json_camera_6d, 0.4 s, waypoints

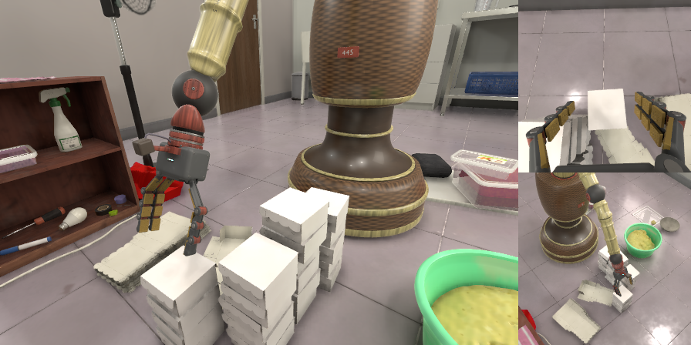R -174 126 483, -20 98 5, -80 -20 56, 117. Camera 590, -5 -91 -41
{"arm": {"position": [-0.174, 0.126, 0.483], "rotation": [-0.558, -0.073, -0.827, -0.804, -0.197, 0.560], "gripper": 0.117}}

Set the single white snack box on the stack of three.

{"done": true}
